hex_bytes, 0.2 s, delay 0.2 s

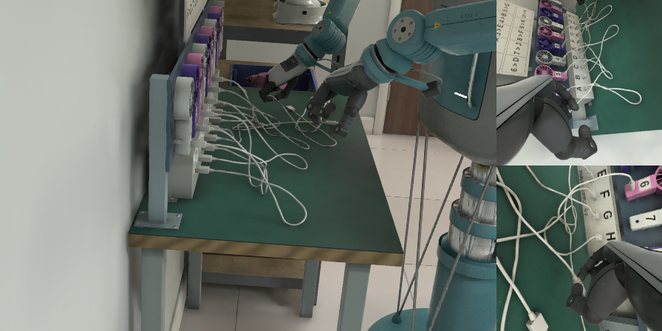R 97 569 1797, -24 89 39, -86 0 -51, 0, tips 18 36 105, 19 58 107, 6 44 62. L 146 404 1123, -43 87 -24, 48 -1 -88, 18, tips 17 -24 106, 17 -70 108, 7 -44 75. Base. Camera 605, 2 39 92, 100 -6 0

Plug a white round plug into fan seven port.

80D8AE702758854671FFF80080080080080080080080C800800800800800800800D13800800800800800800800800800800800800
